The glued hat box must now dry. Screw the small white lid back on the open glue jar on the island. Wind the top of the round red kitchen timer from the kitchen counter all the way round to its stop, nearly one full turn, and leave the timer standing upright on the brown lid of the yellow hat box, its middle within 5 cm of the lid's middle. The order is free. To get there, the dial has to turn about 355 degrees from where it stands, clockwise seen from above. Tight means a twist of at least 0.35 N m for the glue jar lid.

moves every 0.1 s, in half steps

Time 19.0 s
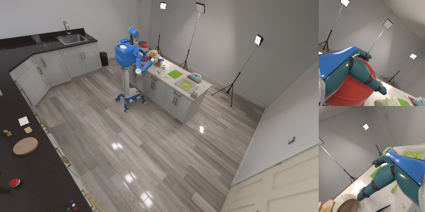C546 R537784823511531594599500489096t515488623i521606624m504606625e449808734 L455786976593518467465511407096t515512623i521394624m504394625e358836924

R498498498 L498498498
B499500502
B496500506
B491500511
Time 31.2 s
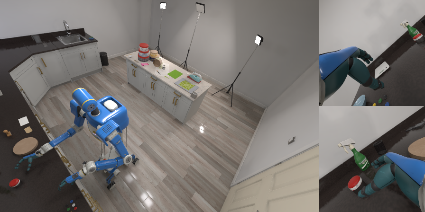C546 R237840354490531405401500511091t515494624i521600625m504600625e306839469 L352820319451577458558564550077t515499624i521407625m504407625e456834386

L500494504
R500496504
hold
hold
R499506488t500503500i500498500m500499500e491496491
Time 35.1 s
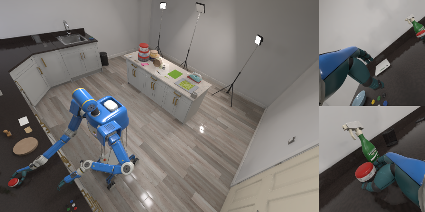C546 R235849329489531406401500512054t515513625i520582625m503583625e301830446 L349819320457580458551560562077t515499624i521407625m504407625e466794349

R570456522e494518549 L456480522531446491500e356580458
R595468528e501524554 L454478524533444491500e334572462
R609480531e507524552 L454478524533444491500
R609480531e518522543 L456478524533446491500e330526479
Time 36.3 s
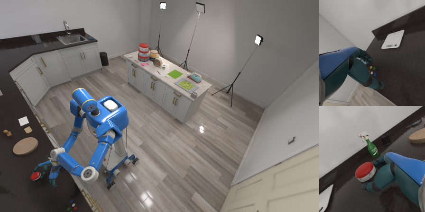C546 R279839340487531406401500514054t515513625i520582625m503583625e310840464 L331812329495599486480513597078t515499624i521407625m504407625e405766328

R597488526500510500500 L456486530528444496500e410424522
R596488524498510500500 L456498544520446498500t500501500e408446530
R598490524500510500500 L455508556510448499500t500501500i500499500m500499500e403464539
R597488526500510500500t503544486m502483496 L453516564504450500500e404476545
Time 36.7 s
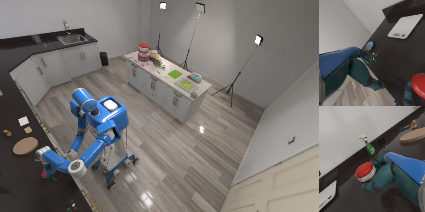C546 R298838345480531407402500521054t515513625i520582625m503583625e323843464 L322812337500600499445501584080t515501624i521406625m504406625e386754333

R590490524500510500500 L454520566502452500500e414490546
R574490520498508500500e532500493 L461516556500460500500e429490542
R553494513498506500500e503498488 L473512540500472500500e451490532
R527496508e489498489 L488504521e475490518
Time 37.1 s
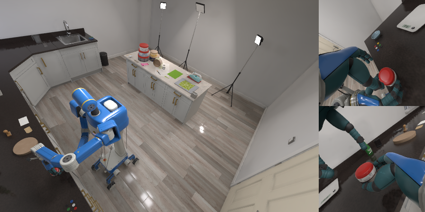C546 R313837349475531408404500527054t514513625i521582625m505583625e331844464 L315815347500600500424501565081t515501624i521405625m504405625e372751341

hold
hold
hold
hold
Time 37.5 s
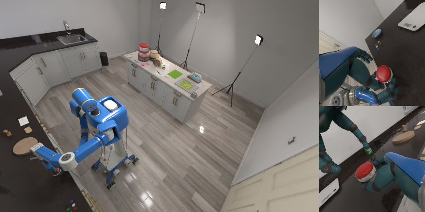C546 R314837349474531408404500527054t514513625i521582625m505583625e330843463 L314816348500600500423500564081t515501624i521405625m504405625e371751342

hold
L500508500t500498500i500502500m500501500
L500520498500498500500t500499500i500501500m500501500e494500505
L500534498t500495501i500504501m500502500e493498507
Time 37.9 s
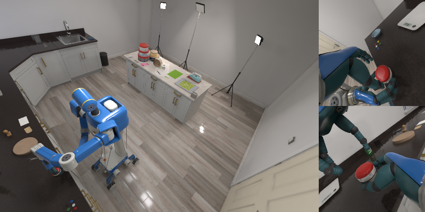C546 R314837349474531408404500527054t514513625i521582625m505583625e330844463 L314818348500600500423500564079t515500624i521406625m504406625e371751342

L498540498t500497500i500503500m500504500e487492511
Rt505544485m500482496 L498542500t500496500i500503500m500501500e487496511
L500534500t500493500i500504500m500502500e487494511
L502524500t500498500i500501500e491492509
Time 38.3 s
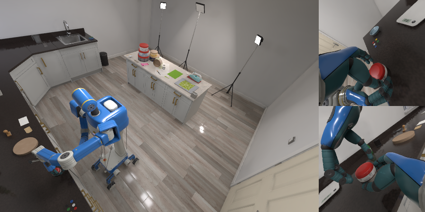C546 R314837349474531408404500527054t514513624i521582625m504583625e330844463 L313826347500600500423500564070t515495625i521411625m504408625e368750344

L502514502t500502500i500499500e495492506
L502506502e496496504
Li500499500
hold
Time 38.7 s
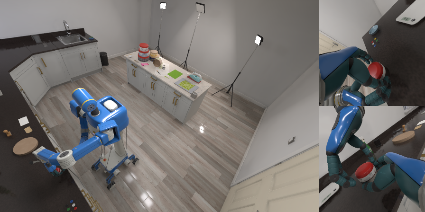C546 R314837349474531408404500527054t514513624i521582625m504583625e330844463 L313828347500600500423500564071t515496625i521410625m504409625e367749345

Lt500497500i500505500m500505500
hold
Lt500496500m500505500
Lt500496500i500505500m500505500
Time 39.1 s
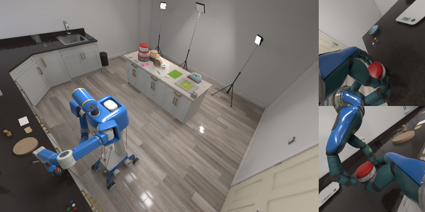C546 R314837349474531408404500527054t514513624i521582625m504583625e330844463 L313828347500600500423500564063t515493625i521415625m504415625e367749345

Rt506544486 Li500505500m500505500
Lt500501500i500505500m500505500
Li500505500m500505500
Lt500499500i500501500m499500500
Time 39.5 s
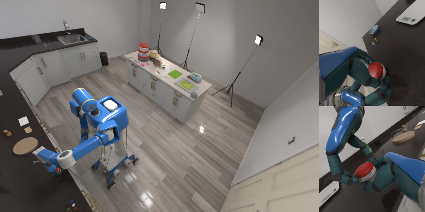C546 R314837349474531408404500527054t516513624i521582625m504583625e330844463 L313828347500600500423500564059t515493625i521420626m504420625e367749345

L500498504t500492500i500502500m500500499
Lt501487499i500504499m500501499
Lt501487499i500507499m500503499
Lt500488499i500509499m500505500
Lm500506499
hold
Lt500488499m500505499
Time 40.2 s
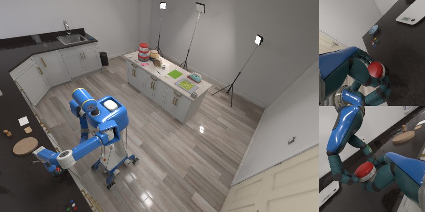C546 R314837349474531408404500527054t516513624i521582625m504583625e330844463 L313828347500600500423500564056t515490624i521420625m504419625e367749346

hold
R500496502500498500500 L502498502500522502500
R500496502500492500500 L500498502500564502500
R500496502500486500500 L500496502500598500500e534466481
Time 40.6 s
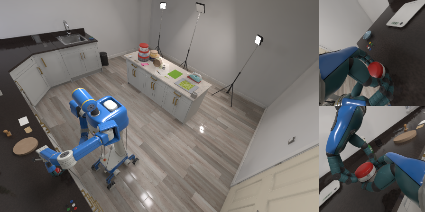C546 R314837349477531408403500524054t516513624i521582625m504583625e329844464 L313829347500600500442500582056t515490624i521420625m504419625e369747344

R500496504500484500500 L500496504500608500500
R498496504500484500500 L503496506500612500500e556460473
R498496502500484500500 L503496506500610502500
R498496502500484500500 L502498504500612502500e574470469
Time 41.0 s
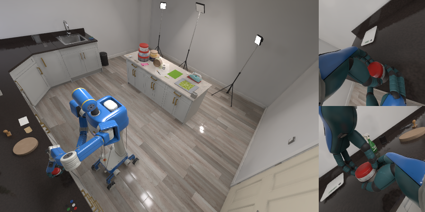C546 R314837349488531406401500513054t516513624i521582625m504582625e324844468 L313828348500600500516500599056t515490624i521420625m504419625e379739339

R498498500500484500500 L502498504500610500500
R498496500500484500500 L502498504500610500500
R498496502500484500500 L502498504500612500500e586488474
R498496502500484500500 L502498504502612500500
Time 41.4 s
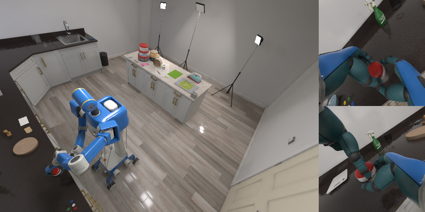C546 R314837349498531405400500502054t516512624i521582625m504582625e319843471 L313829348500600499580500560056t515490624i521419625m504419625e395736333

R498496502498484500500t503545486m501483496 L504498504502610500500e552470497
R496496502498486500500 L502498502502598502500
R496496502500490500500 L500496502502574502500
R496496502500492500500 L498498504502552500500e453434540
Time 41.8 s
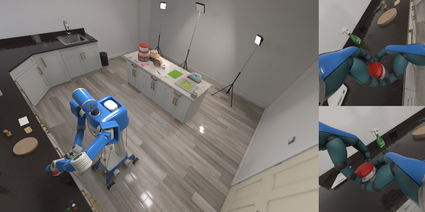C546 R314837349506531405400500493054t515512624i521582625m504582625e315843474 L314829348500600500600500504056t515490624i521419625m504419625e401729335

R498496502500494500500 L498498504500544500500
R498494504500494500500 L498494502498542502500e397416589
R496494504500494500500 L496492500498548502500e425458563
R498496504500490500500 L500496504500558500500e462500521
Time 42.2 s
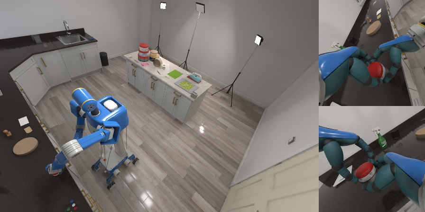C546 R313836349511531406401500489054t515513624i521582625m504583625e312842474 L313828348499600500596501472056t515491624i521420625m504420625e386715348

R502498500500490500500 L504498502500566498500e474518502
R504498498500488500500 L506498499500576500500e479528492
R502498500500488500500 L504498502502590500500e482550477
R500498502500486500500 L502496504502604500500e487570465
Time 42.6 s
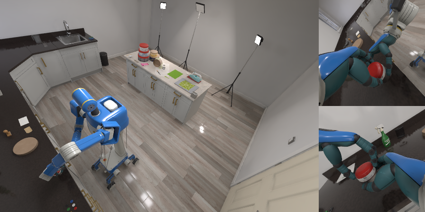C546 R313837349518531407402500481054t515513624i521582625m504583625e308841476 L314828348499600500566501425056t515491624i521420625m504420625e382720347

R498498502500484500500 L502498502500610500500e487588461
R498496500500482500500 L502498500498612500500e483594467
R498498500500484498500 L500498500498612500500e461590487
R498496500500484500500 L500496500500610500500
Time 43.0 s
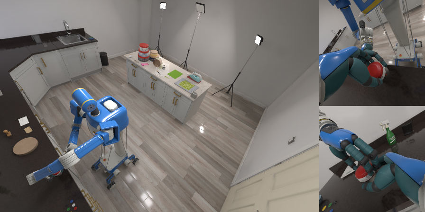C546 R313837349528531409405501470054t515513624i521582625m504583625e301838478 L314829348500600500495500400056t515491624i521420625m504420625e378736341

R498496502498484500500 L500496500500612500500
R498496504498484500500 L498496502500610500500
R498498504500484500500 L498498504500612500500
R500496502500484500500 L498498502500612500500e444510551
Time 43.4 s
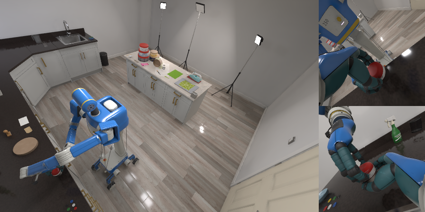C546 R313837349538531413408500460054t515513624i521582625m504582625e295835479 L314829347500600500428500431056t515491624i521420625m504420625e365744348

R500496500500484500500 L498496502500614500500
R500496502500486500500 L498496502500604500500
R502496502 L500496502500582502500
L500498502500554502500
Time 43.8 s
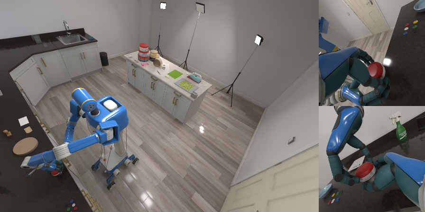C546 R313837349545531416412501453054t515513624i521582625m504583625e289832480 L314828347500600500401500488056t516491624i521420625m504420625e358741356

L502498502500528502500
hold
Lt496488499i499509499m502504500
hold
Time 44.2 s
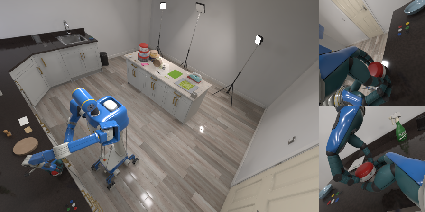C546 R313837349544531416411501454054t516513624i520582625m504582625e290832479 L314828347500600500400500495056t518490624i520419625m504420625e358740356

Lt495489499i500508499m501503500
Lt498496500i500503500m500502500
Lt500501500i501499500m499500500
Lt500503500i501497500m499497499
Lt500505500i500496500m500495500
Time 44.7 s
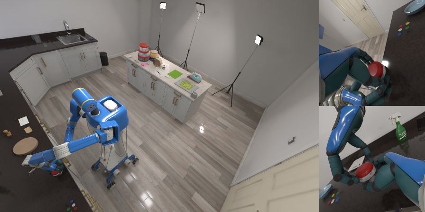C546 R313837349544531416411501454054t515513624i521582625m504583625e290832479 L314828347500600500400500495059t519492624i521417625m504418625e358740356

Lt499507500i500492500m500491500
Lt498505500
Lt497504500i500496500m500496500
L504496502t496505499i500497500m500497500
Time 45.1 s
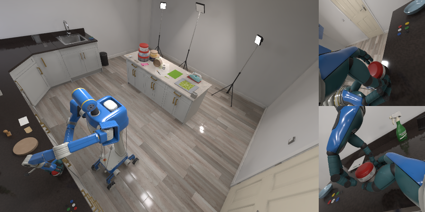C546 R313837349545531416412501453054t515513624i520582625m504582625e290832480 L313828347500600500400500495072t517496625i521409625m504410625e358740356

L504484502t496506499
L504468500t497507499i500497500m501497500
L508446497500506500500t499503500
L513430491498516500500t501499500
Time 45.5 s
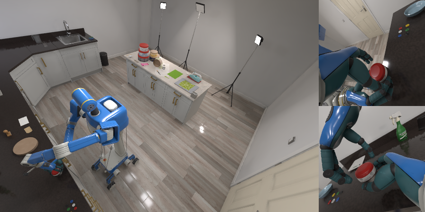C546 R313837349545531416412501453054t515512624i521582625m504582625e290832480 L314823347500600500400500497081t514503624i521406625m504407625e360737356

L532432479498538500500t501498501m500499500
L551442463500562500500e547426492
L566456450500582500500
L573462443500590500500
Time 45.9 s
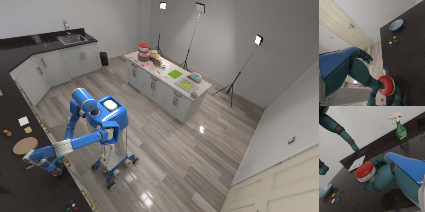C546 R313837349545531416412501453054t515512624i521582625m504582625e289831479 L322812340499600500406499534080t515501625i521406625m504406625e369722355

R497492506500502500500e494496503 L573466443500594500500
R487484515500508502500e495498510 L570468446500594500500
R473472531498516502500e500500524 L562474448498596498500
R464464543498522500500e505502532 L554482453498594498500t500499500
